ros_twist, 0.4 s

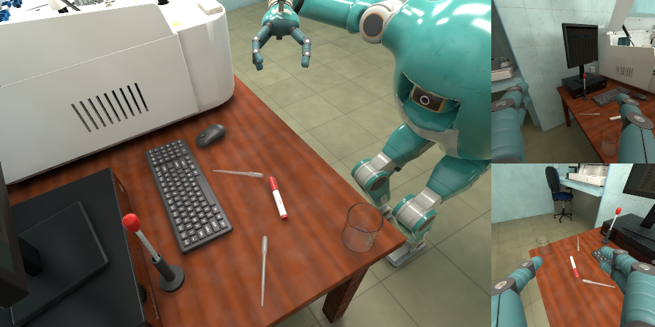R 487 -171 297, 48 77 -42, 86 -50 9, 87, tips 0 -56 146, 12 48 147, -12 48 147. L 418 342 404, 91 -41 -7, -42 -90 -16, 126, tips 0 75 145, 12 -74 147, -12 -74 147. Camera 811 350 611, -25 -64 -73, -88 46 -10

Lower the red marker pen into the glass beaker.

right_twist: {linear: {x: 0.037, y: 0.049, z: -0.059}, angular: {x: -0.27, y: 0.14, z: -0.02}}
right_gripper: {position: 0.057}
right_thumb: {thumb_x: 0.000, thumb_y: 0.025, thumb_z: -0.010}
right_index: {index_x: 0.000, index_y: -0.036, index_z: -0.037}
right_middle: {middle_x: 0.000, middle_y: -0.036, middle_z: -0.037}
left_twist: {linear: {x: 0.000, y: 0.000, z: 0.000}, angular: {x: 0.00, y: 0.00, z: 0.00}}
left_gripper: {position: 0.126}
left_thumb: {thumb_x: 0.000, thumb_y: 0.000, thumb_z: 0.000}
left_index: {index_x: 0.000, index_y: 0.000, index_z: 0.000}
left_middle: {middle_x: 0.000, middle_y: 0.000, middle_z: 0.000}
